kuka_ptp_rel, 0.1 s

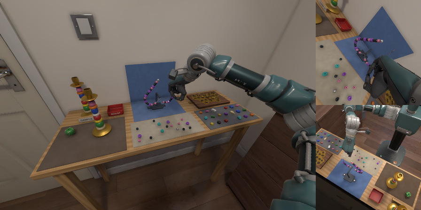R joints 114 64 -92 103 -94 77 -157, 553 -256 122, -1 -11 -99, 96 27 -4, 1, tips 18 35 106, 19 57 107, 7 44 65, -10 41 58, -22 41 53. Torso joints 441. Base. Head -18 33. Camera 137 -31 399, 79 -25 -55, -30 -95 0

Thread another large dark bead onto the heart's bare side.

PTP_REL {A1 2.17, A2 -2.20, A3 0.44, A4 -2.30, A5 0.71, A6 2.60, A7 -0.48}
GRIP(0.3)
